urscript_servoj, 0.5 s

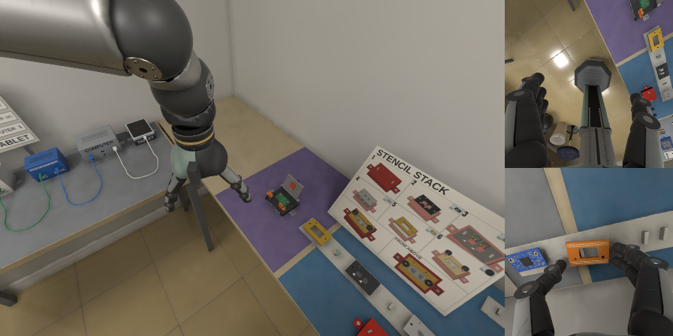R joints 90 99 -132 65 -50 17 34, 185 -776 882, 1 1 -100, 88 47 2, 70, tips 0 -45 145, 23 43 147, 0 43 147, -23 102 129. L joints 132 27 -107 124 -71 33 -83, 402 85 1225, 0 0 -100, 0 -100 0, 126, tips 0 76 145, 23 -74 147, 0 -74 147, -23 -74 147. Torso joints 858. Base. Camera 134 -3 1586, 69 0 -72, 0 -100 0
servoj([1.5660, 1.7304, -2.3013, 1.1306, -0.8767, 0.3042, 0.5930]) # right
rq_move(114) # right
set_thumb([0.000, -0.045, 0.145]) # right
set_index([0.023, 0.043, 0.147]) # right
set_middle([0.000, 0.043, 0.147]) # right
set_ring([-0.023, 0.102, 0.129]) # right
servoj([2.3079, 0.4680, -1.8649, 2.1645, -1.2396, 0.5703, -1.4461]) # left
rq_move(0) # left
set_thumb([0.000, 0.076, 0.145]) # left
set_index([0.023, -0.074, 0.147]) # left
set_middle([0.000, -0.074, 0.147]) # left
set_ring([-0.023, -0.074, 0.147]) # left
set_torso([0.858])
set_base([0.000, 0.000, 0.0000])

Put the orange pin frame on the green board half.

servoj([1.5038, 1.7170, -2.2899, 1.1334, -0.8233, 0.3308, 0.6341]) # right
rq_move(119) # right
set_thumb([0.000, -0.043, 0.145]) # right
set_index([0.023, 0.041, 0.147]) # right
set_middle([0.000, 0.041, 0.147]) # right
servoj([2.3089, 0.4679, -1.8643, 2.1639, -1.2404, 0.5723, -1.4467]) # left
set_base([0.000, 0.000, 0.0003])
